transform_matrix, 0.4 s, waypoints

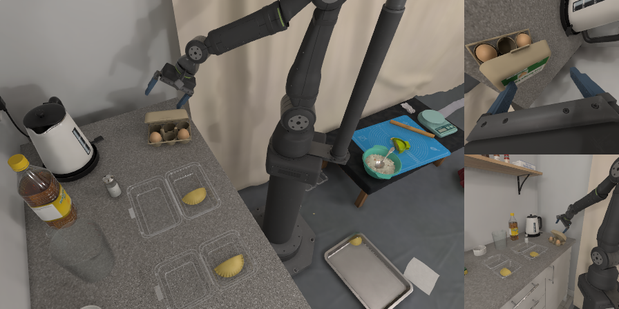R 472 126 156, 56 25 -79, 70 36 62, 110. Camera -18 858 818, 21 -63 -75, -95 -31 -1
matrix: -0.441 0.698 0.565 0.472 0.897 0.364 0.251 0.126 -0.031 0.617 -0.786 0.156; gripper: 0.110

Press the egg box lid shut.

matrix: -0.443 0.733 0.516 0.471 0.895 0.389 0.216 0.175 -0.042 0.558 -0.829 0.120
